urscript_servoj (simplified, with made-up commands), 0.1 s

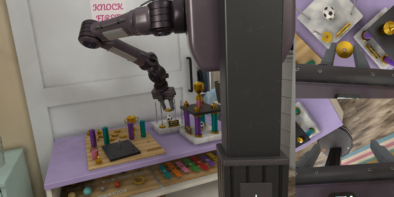R joints 120 46 -112 121 -79 17 163, 407 -176 336, 0 0 -100, 0 -100 0, 110. L joints 84 74 -117 121 -36 -24 -80, 434 245 154, 39 -17 -90, -41 -91 0, 37. Torso joints 818. Base. Camera -740 181 459, 97 14 -21, 12 -99 -9
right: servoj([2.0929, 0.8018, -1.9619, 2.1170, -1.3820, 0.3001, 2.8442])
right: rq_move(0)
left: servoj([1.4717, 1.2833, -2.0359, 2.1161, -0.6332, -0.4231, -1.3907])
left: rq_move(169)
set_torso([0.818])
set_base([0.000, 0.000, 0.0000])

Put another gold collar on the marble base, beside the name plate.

right: servoj([2.0917, 0.8021, -1.9626, 2.1177, -1.3809, 0.2987, 2.8448])
left: servoj([1.4911, 1.2400, -1.9876, 2.0610, -0.6835, -0.3076, -1.5009])
left: rq_move(188)
set_base([0.000, 0.000, 0.0004])
